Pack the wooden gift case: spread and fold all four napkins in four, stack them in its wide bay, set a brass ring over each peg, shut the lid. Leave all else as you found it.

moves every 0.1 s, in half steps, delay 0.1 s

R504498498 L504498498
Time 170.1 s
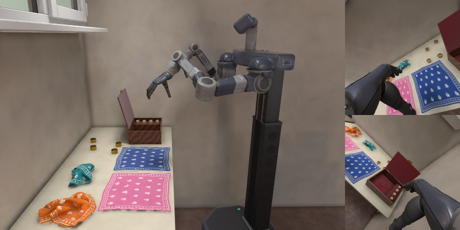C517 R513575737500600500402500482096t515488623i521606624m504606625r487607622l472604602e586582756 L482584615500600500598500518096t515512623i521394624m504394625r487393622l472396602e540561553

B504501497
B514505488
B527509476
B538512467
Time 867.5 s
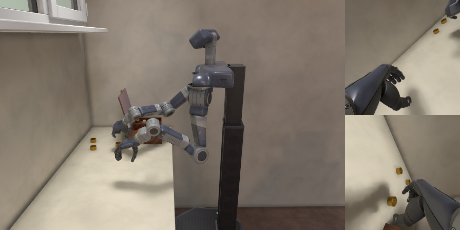C517 R412665662500586551400500499040t515509624i515584626m506544574r490540566l479539560e492625695 L441653560482598503597518485050t515485625i521421625m504421625r487420621l472418609e535652571

R476534540e503500519
R487524534
R494512523
hold
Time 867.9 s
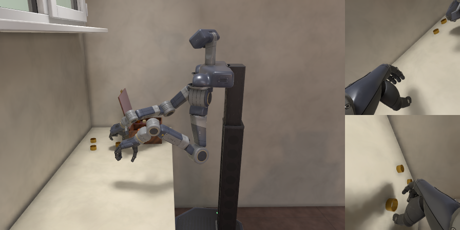C517 R408671669499586550400500497040t515509624i515584626m506544574r490540566l479539560e492626698 L441653560482598503597518485050t515485625i521421625m504421625r487420621l472418609e535652571

R501500502
hold
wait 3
R502498504
hold
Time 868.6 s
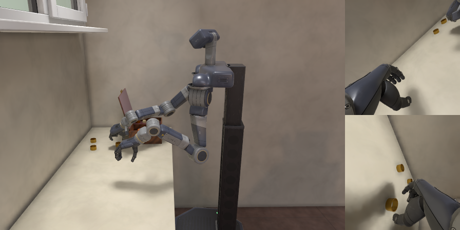C517 R407671669498587550400500497040t515509624i515584626m506544574r490540566l479539560e493626698 L441653560483598503597518485050t515485625i521421625m504421625r487420621l472418609e535652571

R504498503
hold
hold
R502502504t500501500
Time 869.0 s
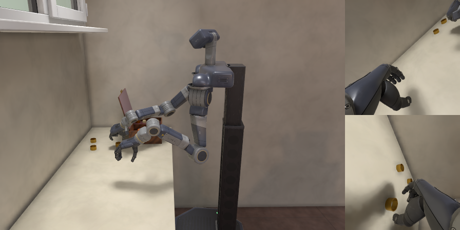C517 R408671669498587550400500497040t515509624i515584626m506544574r490540566l479539560e493626698 L441653560483598503597518485050t515485625i521421625m504421625r487420621l472418609e535652571

R501504506t500506500i500495500m500500499r500500499l500500499
R500508509t500502500i500498500m500499500r500501500
R501510511t500505500i500495500r500500499
R502514512t500499500i500501500m500500501r500500501
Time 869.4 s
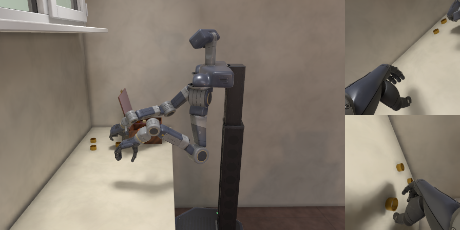C517 R407673671498586550400500497035t515513624i515582626m506543574r490540566l479539559e493626699 L441653560483598503597518485050t515485625i521421625m504421625r487420621l472418609e535652571

R502516512
R503518510l500500501
R503520505
R502518504t500499500
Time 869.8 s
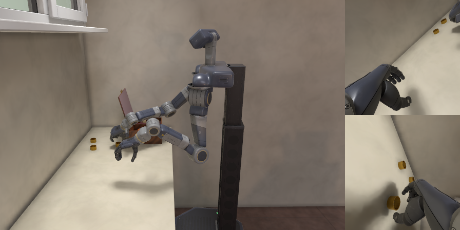C517 R407677673498587550400500497036t515512624i515582626m506544575r490540567l479539560e495628699 L441653560483598503597518485050t515485625i521421625m504421625r487420621l472418609e535652571

R502516504r500500499
R501512502
R503506501
R503502501
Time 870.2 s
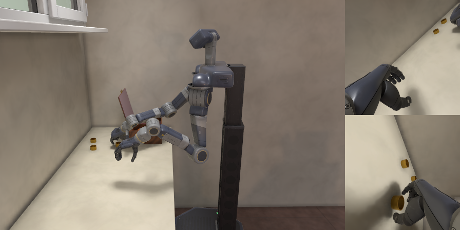C517 R407680673498586550400500497036t515511624i515582626m506544575r490540566l479539560e495628699 L441653560483598503597518485050t515485625i521421625m504421625r487420621l472418609e535652571

hold
hold
hold
Rt500505500i500495500
hold
